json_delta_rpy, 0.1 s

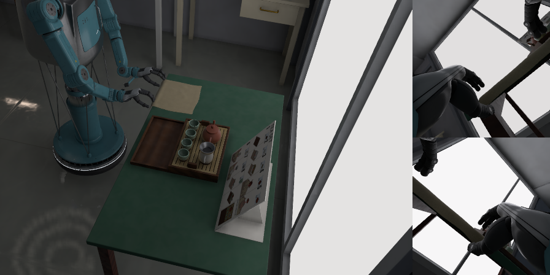R 462 -103 0, 86 0 -51, 51 0 86, 51, tips 16 14 125, 21 79 125, 4 79 125. L 462 93 -1, 86 -1 -51, -51 0 -86, 50, tips 15 -14 124, 21 -79 125, 4 -79 126. Base. Camera 962 -1547 1280, -9 70 -71, 98 20 8

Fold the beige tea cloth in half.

{"right": {"position": {"x": 5.8, "y": 0.9, "z": -0.8}}, "left": {"position": {"x": 6.9, "y": 0.1, "z": -0.8}}}
